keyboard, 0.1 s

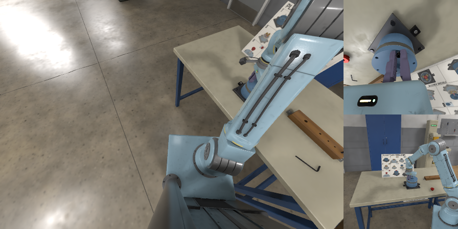R 428 468 442, 0 100 1, 10 -1 99, 8. Camera 1429, 0 90 43, 100 0 0

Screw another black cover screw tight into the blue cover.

> d1 e13 x8
